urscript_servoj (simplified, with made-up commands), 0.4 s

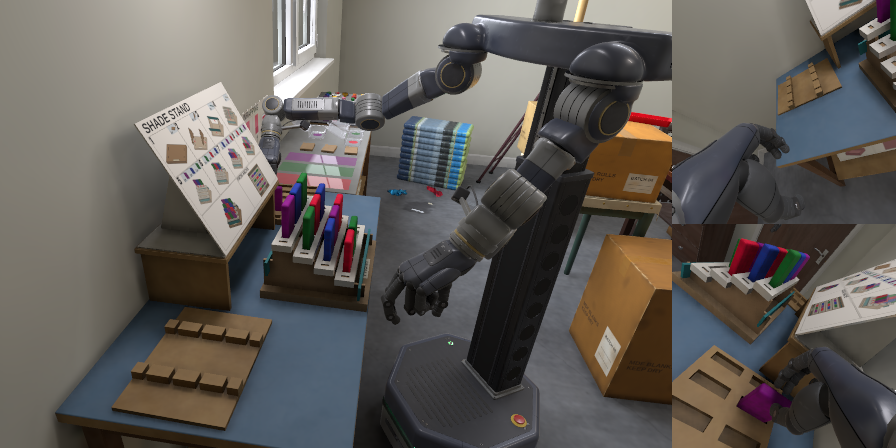R joints 53 62 -51 35 86 -87 -93, 547 -422 108, 4 8 -100, 44 89 9, 19, tips 15 30 124, 24 64 125, 7 63 125, -10 40 66, -22 39 60. L joints -6 35 44 100 4 -101 -48, 503 328 182, 0 0 -100, -98 21 0, 58, tips 15 -10 124, 24 -84 126, 7 -83 126, -10 -40 66, -21 -39 60. Torso joints 623. Base. Camera 860 795 644, -35 -81 -47, -92 38 5
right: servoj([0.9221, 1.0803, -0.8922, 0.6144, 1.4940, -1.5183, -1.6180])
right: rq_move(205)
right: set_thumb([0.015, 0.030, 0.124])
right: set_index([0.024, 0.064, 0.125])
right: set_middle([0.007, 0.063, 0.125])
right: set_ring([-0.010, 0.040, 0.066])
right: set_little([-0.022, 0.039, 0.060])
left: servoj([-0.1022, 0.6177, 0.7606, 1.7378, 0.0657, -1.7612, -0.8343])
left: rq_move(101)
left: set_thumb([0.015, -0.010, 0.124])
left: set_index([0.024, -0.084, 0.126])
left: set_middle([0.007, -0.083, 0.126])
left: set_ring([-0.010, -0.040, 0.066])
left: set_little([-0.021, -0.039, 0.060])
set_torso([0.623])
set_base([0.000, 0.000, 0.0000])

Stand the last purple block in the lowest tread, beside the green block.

right: servoj([0.9057, 1.0676, -0.8878, 0.5746, 1.4881, -1.4972, -1.6530])
right: rq_move(212)
right: set_index([0.024, 0.064, 0.126])
right: set_middle([0.006, 0.063, 0.125])
right: set_ring([-0.011, 0.040, 0.066])
right: set_little([-0.021, 0.039, 0.060])
left: servoj([-0.1026, 0.6181, 0.7601, 1.7370, 0.0649, -1.7606, -0.8338])
left: rq_move(100)
left: set_thumb([0.015, -0.011, 0.124])
left: set_middle([0.007, -0.083, 0.125])
left: set_little([-0.021, -0.038, 0.060])
set_base([0.000, 0.000, 0.0001])
